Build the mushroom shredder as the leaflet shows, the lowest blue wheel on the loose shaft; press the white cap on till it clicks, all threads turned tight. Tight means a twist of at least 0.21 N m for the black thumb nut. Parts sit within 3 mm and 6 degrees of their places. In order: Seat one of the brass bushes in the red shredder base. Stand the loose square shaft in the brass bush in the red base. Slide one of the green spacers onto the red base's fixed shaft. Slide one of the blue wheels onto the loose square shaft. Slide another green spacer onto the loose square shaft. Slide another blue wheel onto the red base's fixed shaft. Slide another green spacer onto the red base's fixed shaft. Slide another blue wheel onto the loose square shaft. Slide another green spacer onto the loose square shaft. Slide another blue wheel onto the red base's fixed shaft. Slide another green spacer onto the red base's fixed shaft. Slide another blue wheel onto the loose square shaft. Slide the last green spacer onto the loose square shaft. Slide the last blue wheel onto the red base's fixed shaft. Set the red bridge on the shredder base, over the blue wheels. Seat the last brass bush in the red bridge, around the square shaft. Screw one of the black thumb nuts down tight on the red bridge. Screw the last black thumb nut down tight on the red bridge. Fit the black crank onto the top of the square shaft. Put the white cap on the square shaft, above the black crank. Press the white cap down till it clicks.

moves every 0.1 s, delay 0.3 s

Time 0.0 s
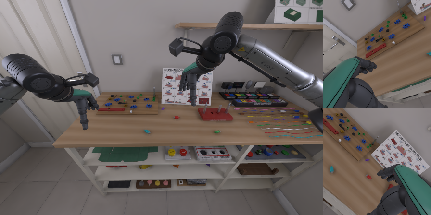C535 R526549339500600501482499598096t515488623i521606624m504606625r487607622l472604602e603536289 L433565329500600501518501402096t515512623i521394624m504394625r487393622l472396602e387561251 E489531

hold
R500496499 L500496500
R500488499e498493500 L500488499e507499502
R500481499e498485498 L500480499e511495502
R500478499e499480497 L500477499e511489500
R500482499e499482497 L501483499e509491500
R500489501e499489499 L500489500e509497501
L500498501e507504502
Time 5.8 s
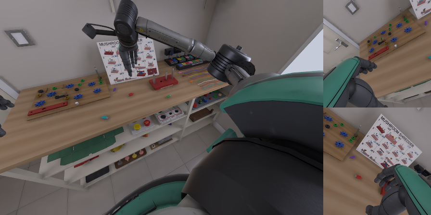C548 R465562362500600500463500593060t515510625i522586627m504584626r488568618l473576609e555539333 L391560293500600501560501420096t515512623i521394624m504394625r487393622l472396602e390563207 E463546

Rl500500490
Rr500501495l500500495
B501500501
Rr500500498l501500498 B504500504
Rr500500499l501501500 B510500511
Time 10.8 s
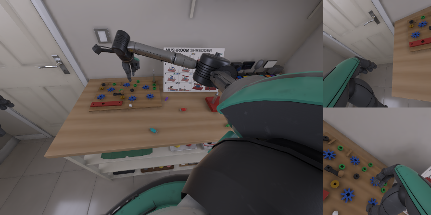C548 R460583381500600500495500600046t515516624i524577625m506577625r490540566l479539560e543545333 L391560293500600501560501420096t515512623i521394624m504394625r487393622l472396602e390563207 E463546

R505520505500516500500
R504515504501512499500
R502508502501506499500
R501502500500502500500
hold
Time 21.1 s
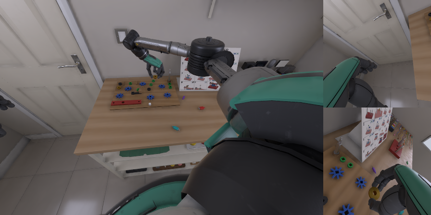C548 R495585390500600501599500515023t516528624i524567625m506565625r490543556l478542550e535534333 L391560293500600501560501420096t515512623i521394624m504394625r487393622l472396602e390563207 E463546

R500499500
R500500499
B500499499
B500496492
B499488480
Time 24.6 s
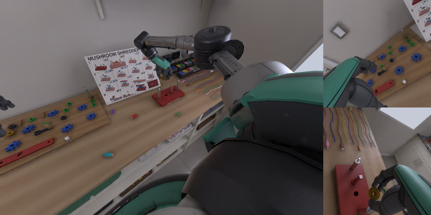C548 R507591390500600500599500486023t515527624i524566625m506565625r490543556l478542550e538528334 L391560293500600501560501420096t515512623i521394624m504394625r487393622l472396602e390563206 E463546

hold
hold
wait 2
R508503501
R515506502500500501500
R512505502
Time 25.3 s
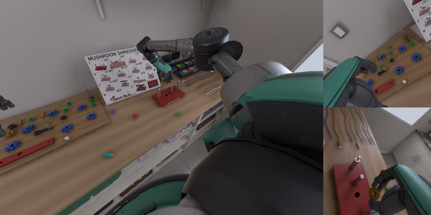C548 R508595390500600500599500483023t515527624i524566625m506565625r490543556l478542550e538529334 L391560293500600501560501420096t515512623i521394624m504394625r487393622l472396602e390563207 E463546

R505501501
hold
Rt502508498i499494498m500498499
R499501499
R500506500
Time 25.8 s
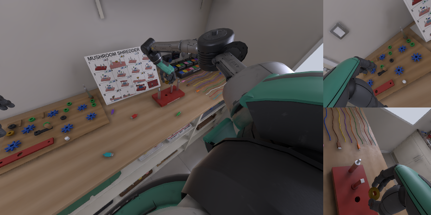C548 R512597391499600500599501483023t515527624i524566625m506565625r490543556l478542550e541529334 L391560293500600501560501420096t515512623i521394624m504394625r487393622l472396602e390563207 E463546

R500513500500500499500
R500521500
R500527500
R500530500
R500529500
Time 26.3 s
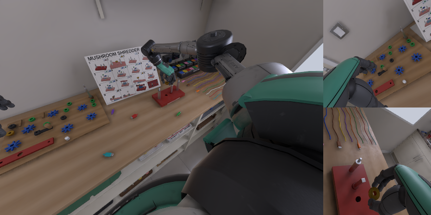C548 R512600391500600500599500483023t516527624i523566625m506565624r490543556l478542550e541531334 L391560293500600501560501420096t515512623i521394624m504394625r487393622l472396602e390563207 E463546

R500525500
R500520500
R500511500t500508498
hold
hold
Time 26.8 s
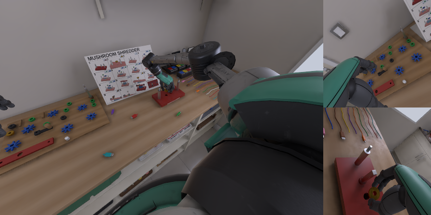C548 R513615391500600500599499483023t516527624i523566625m506565624r490543556l478542550e537538333 L391560293500600501560501420096t515512623i521394624m504394625r487393622l472396602e390563206 E463546

hold
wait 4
R501501499t500509498i500496499
R501502498
R501504498
R500505499
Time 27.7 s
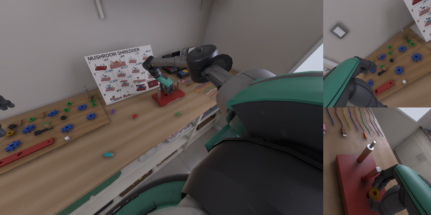C548 R513618391500600500599500483023t516527624i523566625m506565624r490543556l478542550e536540333 L391560293500600501560501420096t515512623i521394624m504394625r487393622l472396602e390563207 E463546

R500505500
R500505500
R500505500
R500504500
R500504500
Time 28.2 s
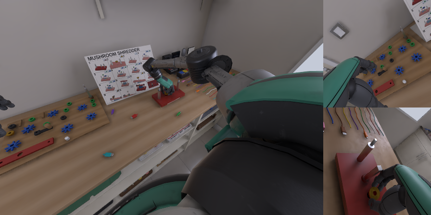C548 R513620391500600500599500483023t515528624i524566625m506565624r490543556l478542550e536541333 L391560293500600501560501420096t515512623i521394624m504394625r487393622l472396602e390563207 E463546

R500504500
R500504500
R500500500
hold
hold
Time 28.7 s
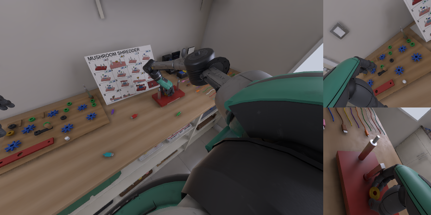C548 R513622391500600500599500483023t515528624i524566625m506565624r490543556l478542550e535543333 L391560293500600501560501420096t515512623i521394624m504394625r487393622l472396602e390563207 E463546

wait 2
Rt500504499i499498500m500498500
Rt499500500i500499500m500500501
Rt500499500i500501500m500501500
Rt500498500i500502500m500502500
Rt500498500i500503500m500503499
Rt500497500i500503500m500503500
Rt500497500i500504500
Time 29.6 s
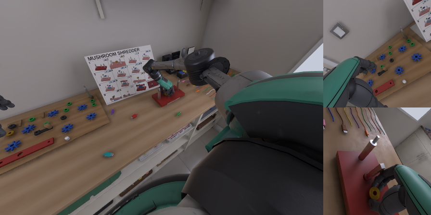C548 R513622391500600500599500483026t515526624i524568625m506567625r490543556l478542550e535542333 L391560293500600501560501420096t515512623i521394624m504394625r487393622l472396602e390563207 E463546

Rt500497500
Ri500503500
Rt501498500
R500495500t501500500
R501487500
R501486500i500499500m500501500r500498504l500499503
R500492500t500499500m500502500r500499504
Rr500498507l501498506
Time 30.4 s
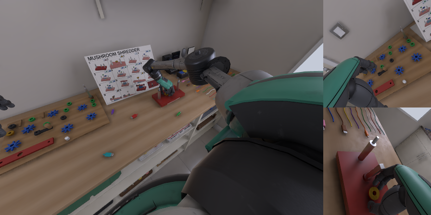C548 R513621391500600500599500483034t515522624i524573625m506570625r490543556l478542550e535542333 L391560293500600501560500420096t515512623i521394624m504394625r487393622l472396602e390563207 E463546

Rl500499503
Rr500500503
Rr500500502l500500502
Rt500502500i500498500m500498500r500500503l501499504
Rt500504500i500496500m500496500
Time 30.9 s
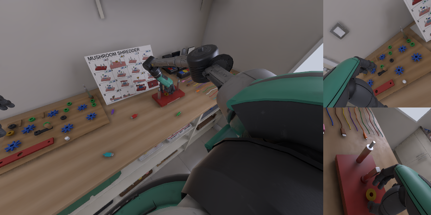C548 R513618391500600500599500483035t515522624i524572625m506572625r490541563l478540556e536540333 L391560293500600501560500420096t515512623i521394624m504394625r487393622l472396602e390563207 E463546

Rm500496500
Rt500504500i500496500m500496500
Rt500503500i500496500m500496500
Rt500503500m500496500
Rt500503500i500496500m500496500
Rt500503500i500496500m500496500
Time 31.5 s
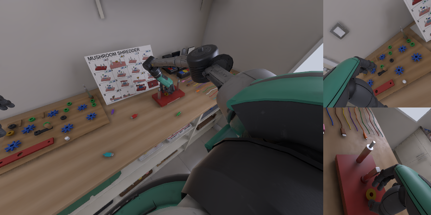C548 R513618391500600500599500483026t515526624i524568625m506567625r490541566l479539560e536540333 L391560293500600501560501420096t515512623i521394624m504394625r487393622l472396602e390563207 E463546

Rt500503500i500496500m500496500
Rt500503500i500496500m500496500
Rt500504500i500496500m500496500
Ri500496500m500496500
Rt500504500i500496500
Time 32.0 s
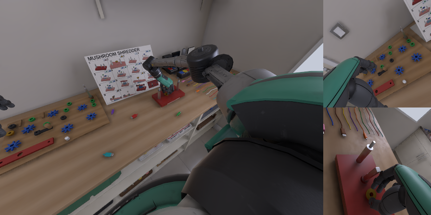C548 R513618391500600500599500483016t515530624i524561625m506561625r490541566l479539560e536540333 L391560293500600501560501420096t515512623i521394624m504394625r487393622l472396602e390563207 E463546

Rt500504500
Rt500504500
R500501499t500502499m500498499r500500499l500500499
R500504499t499501500m501500500r500499500l500501500
R501508499t500502500i499499500m500499500
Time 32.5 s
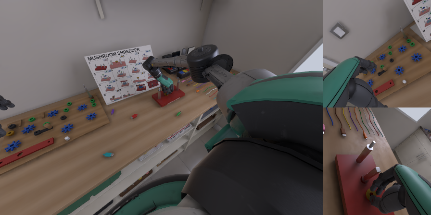C548 R513618391500600500599500483005t516536624i524556625m506556625r490541566l479539560e536540333 L391560293500600501560501420096t515512623i521394624m504394625r487393622l472396602e390563207 E463546

R500511499t500506498i499497499m500498499r500500498l500500498
R500510499499500500500t500500501i500501500m500500501r500501500l500499500
R500512499497500499500m500502501r500500501
R500512500499500498500t500500501i500501500m500501501r500500501
R499511499501500498500t500505498i500498500m500499500r500500498l501501498
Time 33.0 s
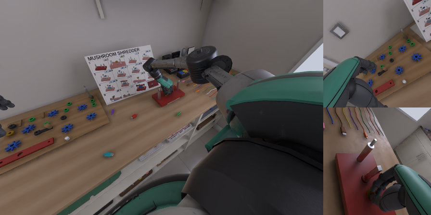C548 R513620391500600500599500483000t515539624i523554625m506554624r490540566l479539559e536541333 L391560293500600501560501420096t515512623i521394624m504394625r487393622l472396602e390563207 E463546

R500511499502500500500i500498500r500500497
R502512499502500502500t500503499i500499500m500499500r500500497l501501497
R503512499501499503500t500501500m500501500r500500497l500500498
R503513500498499504500t500499500i500501500l500500498
R502514501496500502500m500502501r500501499
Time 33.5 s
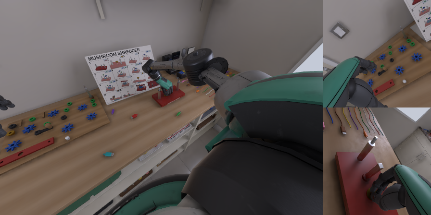C548 R513621391502600501598498483000t516542623i524553624m506552624r490540564l479539558e534543333 L391560293500600501560501420096t515512623i521394624m504394625r487393622l472396602e390563207 E463546

R501514501495500500500i500501501
R500514500496500498500t500504499i500500501m500499500
R500515500497500497500t501507498i500499500m500498499r500501498l500501499
R500515499499500498500i500499500r500500497l500501498
R501515499501500500500r499500497
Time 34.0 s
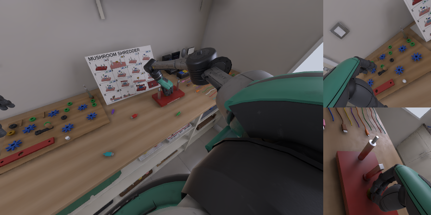C548 R513622392498600500599502483000t515541623i523552624m506553624r490541561l479540555e535542334 L391560293500600501560501420096t515512623i521394624m504394625r487393622l472396602e390564208 E463546

Rr499501497l500501498
R501515499499499500500t501505499l500501498
Rt501504499r500501498
Ri499500500m500500501r500501499
R501514500t500503499i500501500
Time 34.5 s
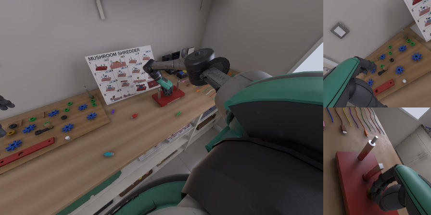C548 R513621392500600501598500482000t515542623i523552624m506552624r490542558l478541553e535543334 L391560293500600501560501420096t515512623i521394624m504394625r487393622l472396602e390564208 E463546

R501508500497500500500t500498500i500504501m500504501r500499502l500500501
R501503499t500489501i501512501m500512501r500500504l501497503
R501501499498500500500t500482501i502517501m500517501r500498508l500498504
Rt500481502i501517502m500516501
Rt500486501i500514501m500511501r500500503l500500502
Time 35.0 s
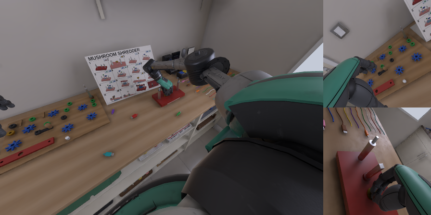C548 R513621391500600500599500483000t515542623i523553624m506554624r490542558l478541552e535542333 L391560293500600501560501420096t515512623i521394624m504394625r487393622l472396602e390563207 E463546

Rt500496500i499505500m500504500r500500502l501500502
R501498500t500502500i500498500m500498500
R501487500i500496500m500496500l501500502
R500474500l500500502
R500462500
